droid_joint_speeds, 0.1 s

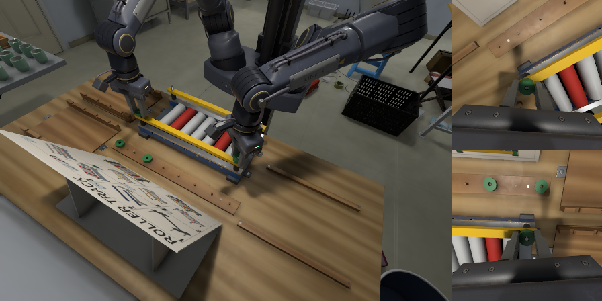R joints -22 46 -30 82 2 56 -9, 550 -198 911, 0 0 -100, 15 -99 0, 27. L joints 18 50 42 84 -54 72 5, 539 162 910, 0 0 -100, -56 -83 0, 28. Torso joints 506. Camera 878 279 1372, -57 -27 -77, -50 86 7

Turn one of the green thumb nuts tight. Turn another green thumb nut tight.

[-0.27, 0.13, -0.46, 0.05, 0.43, -0.02, 1.70, 1.00, 0.13, 0.16, 0.30, -0.03, -0.25, 0.20, -1.86, 1.00, 0.006]
